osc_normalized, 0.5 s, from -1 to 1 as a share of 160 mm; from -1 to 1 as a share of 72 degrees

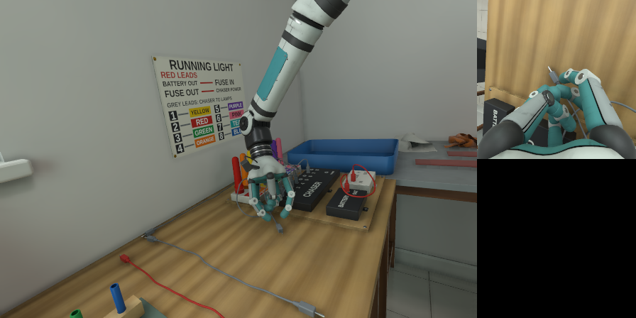R 568 35 34, -35 37 -86, 59 -63 -50, 23, tips 0 31 93, 20 -6 146, 10 -6 122, 7 -16 110, -19 -6 147. Base. Camera 308 489 319, 59 -77 -24, -80 -58 -13

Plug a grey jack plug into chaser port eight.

[-0.004, 0.000, -0.023, 0.000, 0.000, 0.000, 0.70, 0.000, 0.000, 0.000, 0.000, 0.000, 0.000, 0.000, 0.000, 0.000, 0.000, 0.000, 0.000, 0.000, 0.000, 0.000, 0.000, 0.000, 0.000]
